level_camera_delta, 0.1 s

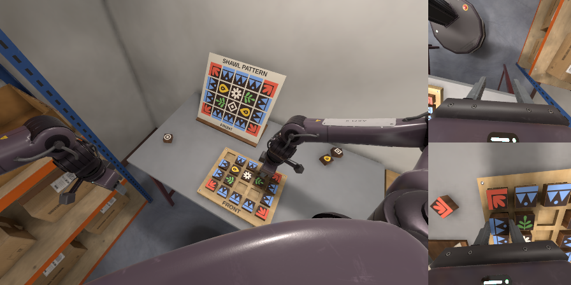R 216 670 338, -3 99 11, -50 8 -86, 39. L -341 573 221, 0 100 0, -94 0 34, 60. Base. Camera 1517, 0 81 58, 100 0 0

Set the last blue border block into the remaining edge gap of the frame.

R501509498496500499490 L500500500 B500500500
